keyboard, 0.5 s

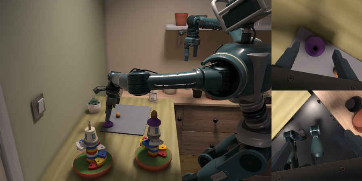R 328 351 1380, 0 100 0, 59 0 81, 110. L -153 580 1083, -24 97 -2, -12 0 99, 69. Base. Camera 649, 0 38 93, 100 1 0

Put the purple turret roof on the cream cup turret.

L> f33 s1
